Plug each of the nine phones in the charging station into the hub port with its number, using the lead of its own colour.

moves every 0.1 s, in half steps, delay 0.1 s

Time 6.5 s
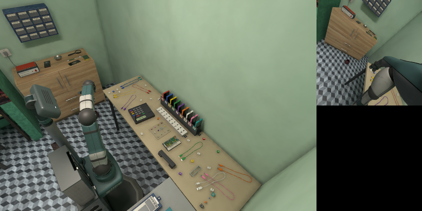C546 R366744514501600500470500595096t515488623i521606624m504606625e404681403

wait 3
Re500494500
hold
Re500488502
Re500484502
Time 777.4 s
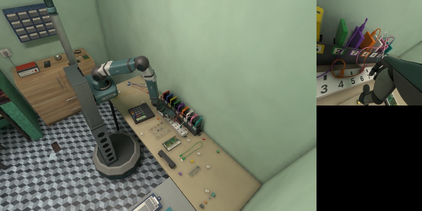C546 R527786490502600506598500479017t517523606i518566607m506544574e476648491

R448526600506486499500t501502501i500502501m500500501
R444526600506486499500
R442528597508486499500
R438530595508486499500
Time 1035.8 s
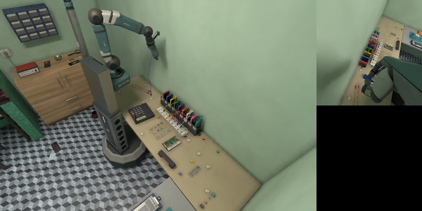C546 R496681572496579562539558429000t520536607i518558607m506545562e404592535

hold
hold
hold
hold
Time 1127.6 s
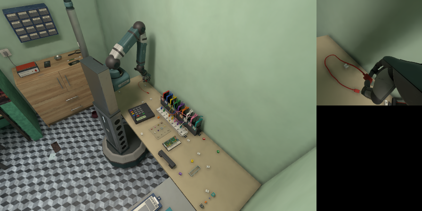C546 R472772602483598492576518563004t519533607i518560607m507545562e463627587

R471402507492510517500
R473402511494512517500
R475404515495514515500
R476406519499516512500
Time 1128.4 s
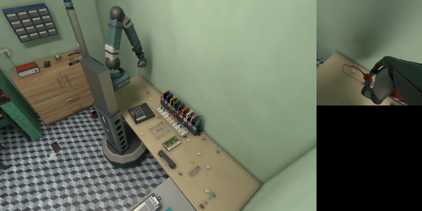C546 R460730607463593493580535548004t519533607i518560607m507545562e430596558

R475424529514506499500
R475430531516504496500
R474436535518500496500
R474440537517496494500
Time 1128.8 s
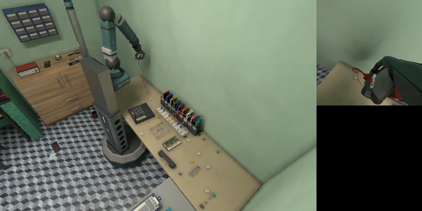C546 R455713613464593505583530547004t519533607i518560607m507545562e418592544

R474448537517494494500
R474456539515492494500
R472462539515490494500
R472468537515490494500
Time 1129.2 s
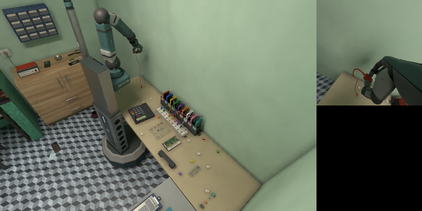C546 R451702621468594515582520553004t519533607i518560607m507545562e412592536

R475476533514490495500
R477484531510490497500
R479488528508492497500
R481492526506492497500
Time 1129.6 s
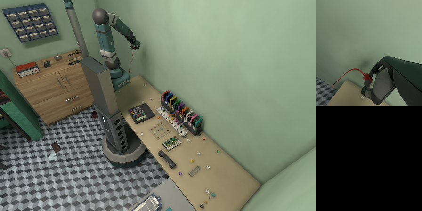C546 R446696629471593521579511561004t519533607i518560607m507545562e412592533

R484494518506494499500
R489496511
R493498509502498500500
R495500507
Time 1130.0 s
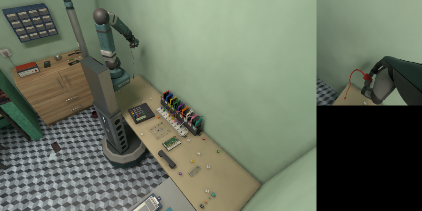C546 R443695633471593524576508564004t519533607i518560607m507545562e412592534

R496500504t502524483i505478485
hold
R498500500500500500500
hold
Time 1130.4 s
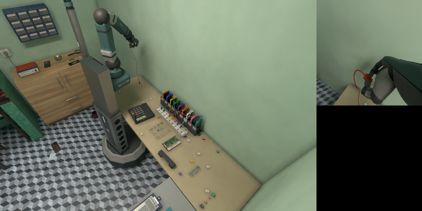C546 R442695634471593524576507565004t518533607i518560608m507545562e413592535

hold
hold
hold
hold
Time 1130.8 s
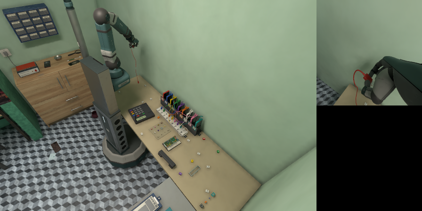C546 R442695634471593524576508565004t518533607i518560608m507545562e413592535

hold
hold
hold
hold
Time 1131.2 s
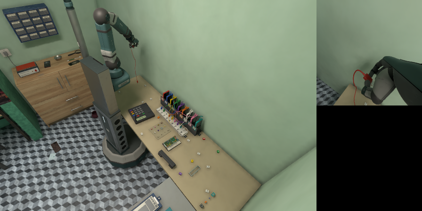C546 R442695634471593524576508565004t518533607i518560608m507545562e413592535

hold
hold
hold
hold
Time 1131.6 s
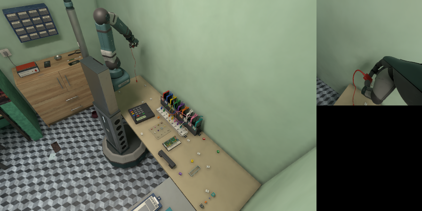C546 R442695634471593524576508565004t518533607i518560608m507545562e413592535

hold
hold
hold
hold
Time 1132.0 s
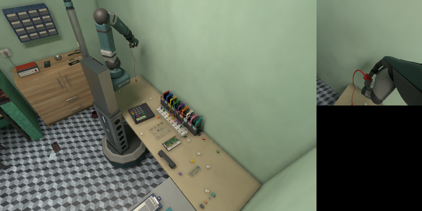C546 R442695634471593524576508565004t518533607i518560608m507545562e413592535

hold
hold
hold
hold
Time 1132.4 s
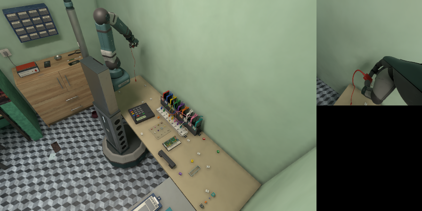C546 R442695634471593524576508565004t518533607i518560608m507545562e413592535

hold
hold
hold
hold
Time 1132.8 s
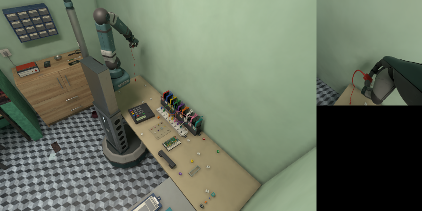C546 R442695634471593524576508565004t518533607i518560608m507545562e413592535

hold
Rt501524483i505477484
hold
hold
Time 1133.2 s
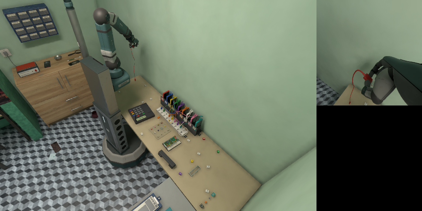C546 R442695634471593524576508565004t518533607i518560608m507545562e413592535

hold
hold
hold
hold
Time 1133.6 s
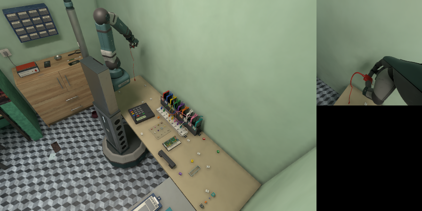C546 R442695634471593524576508565004t516534607i519560608m507545562e413592535

hold
hold
hold
hold
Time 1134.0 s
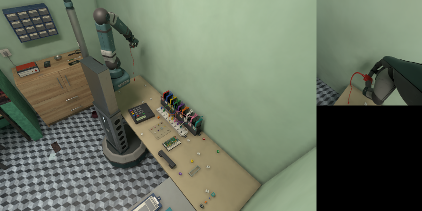C546 R442695634471593524576508565004t516534607i519560608m507545562e413592535

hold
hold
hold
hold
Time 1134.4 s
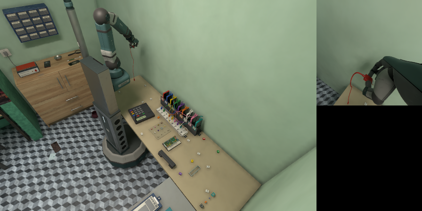C546 R442695634471593524576508565004t516534607i519560608m507545562e413592535

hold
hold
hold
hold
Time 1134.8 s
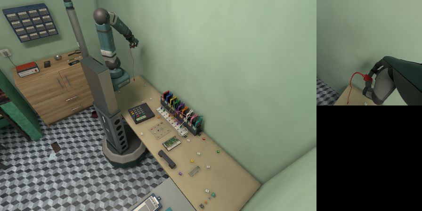C546 R442695634471593524576508565004t516534607i519560608m507545562e413592535

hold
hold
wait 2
R496500504502500500500
R493500511504500502500t505523484i505477482
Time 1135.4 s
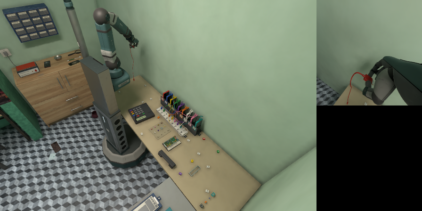C546 R442695634471593524576508565004t516534607i519560608m507545562e413592535

R488500521508502503500
R481500530513502505500
R476500539517502506500
R472500541517502508500
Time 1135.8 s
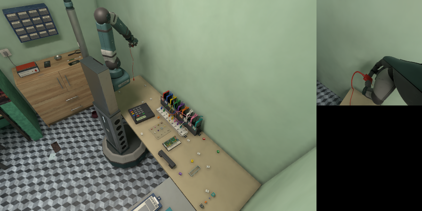C546 R439695640469590531576504565004t517534607i518560608m507545562e414592539

R474504539517502508500
R479506534515502506500
R486512522
R497516508
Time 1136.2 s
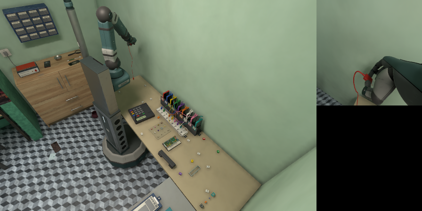C546 R434695648465585540577501564004t517534607i518560608m507545562e415592544

R506518495498500500500
R512520485492500499500
R520522476488500497500
R523522471485500495500
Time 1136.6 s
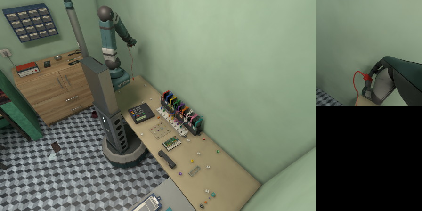C546 R435699647465586539577503563004t517533607i518560608m507545562e416592547

R527524467483500496500
R530528465481500496500
R532532464481500496500
R536538462481500496500
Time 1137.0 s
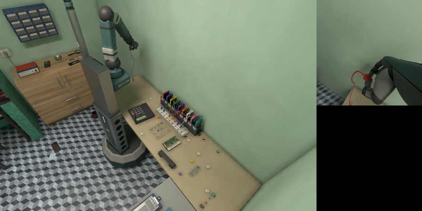C546 R440705640468590528577508563004t517533607i518560608m507545562e417592548

R538544458479498496500
R540548456479498496500
R544554455481498496500
R545558453483496494500
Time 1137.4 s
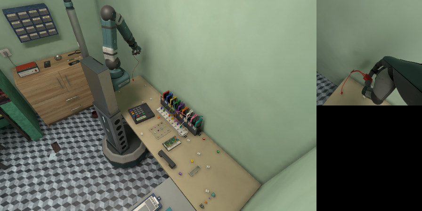C546 R449716629470595513577516562004t518533607i518560608m507545562e422594554

R549562449483496494500
R551564446483496494500
R553566446485496495500
R552566444485496495500
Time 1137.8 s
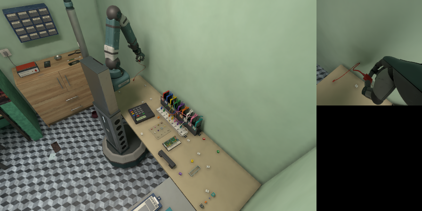C546 R457728620473596501576520562004t518533607i518560608m507545562e428596561

R552568444487498495500
R552568444489498495500
R552568442491498493500
R550568442495498490500
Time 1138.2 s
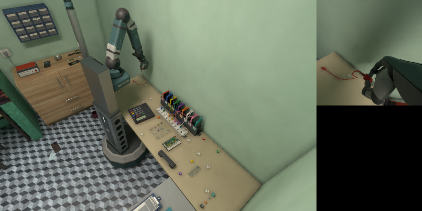C546 R468743608476597491575524561004t518533607i518560608m507545562e441602570

R550568444499500486500
R550568444500502484500
R550568442502504482500
R548568443502504480500
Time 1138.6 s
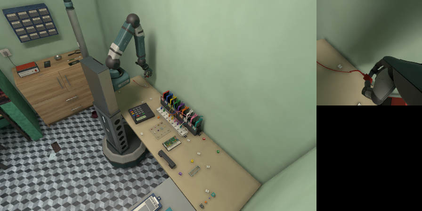C546 R478758596485598489577519561004t518533607i518560608m507545562e458614575

R548568443502504480500
R547568445500504480500
R545566445498504480500
R541564447498506482500
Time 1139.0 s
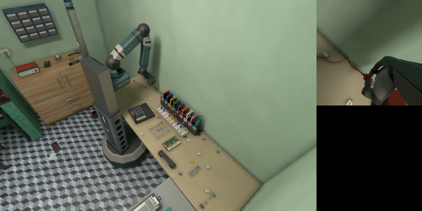C546 R488773584498599490581507559004t518533607i518560608m507545562e476631574

R535562450497508488500
R529560453497508492500
R523558455497510494500
R519554456498510496500
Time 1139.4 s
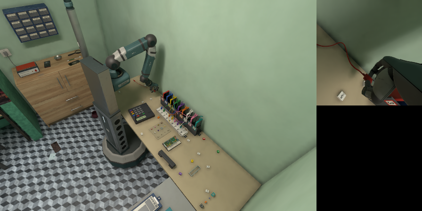C546 R496787574507599488584501554004t518533607i518560608m507545562e489648569

R518552458498510498500
R514548460498510498500
R508542463500510498500
R505538467500512500500
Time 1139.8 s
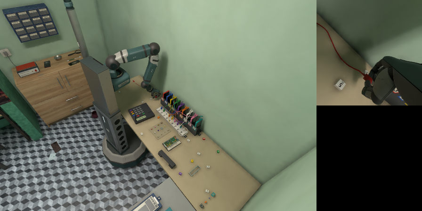C546 R500799565508599486588500548004t518533607i518560608m507545562e495661562

R503534474500510500500
R502530478500508500500
R500524484500506500500
R501518488500504500500
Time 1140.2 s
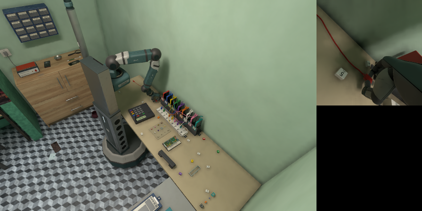C546 R501807559507599485591500541004t518533607i518560608m507545562e497670557

R501510494
R500506498500502500500
hold
hold
